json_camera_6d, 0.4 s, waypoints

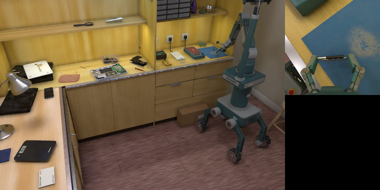R 834 -466 2662, -59 55 59, 29 -54 79, 59. Base. Camera 1141, -2 -83 -56
{"arm": {"position": [0.834, -0.466, 2.662], "rotation": [-0.757, -0.635, -0.154, 0.290, -0.538, 0.791], "gripper": 0.059}, "base": [0.000, 0.000, 0.000]}

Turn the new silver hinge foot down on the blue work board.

{"arm": {"position": [0.832, -0.467, 2.664], "rotation": [-0.564, -0.798, -0.210, 0.441, -0.507, 0.741], "gripper": 0.055}, "base": [0.000, 0.000, 0.000]}
